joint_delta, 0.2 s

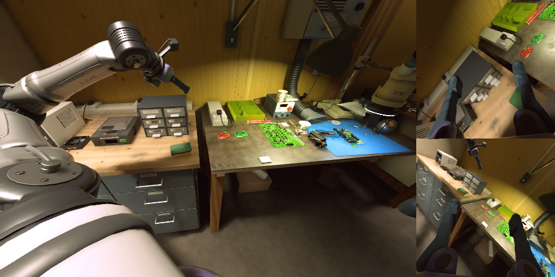R joints 26 28 -1 127 -82 70 -41, 415 -124 270, 22 97 -7, 94 -20 27, 100. L joints 57 94 -28 128 -117 81 37, 446 484 306, 76 33 -57, 19 -94 -29, 100. Torso joints 164. Camera 109 54 448, 63 50 -60, 62 -78 0

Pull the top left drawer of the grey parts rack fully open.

R502500499500500500501500 L645533320508458498550500
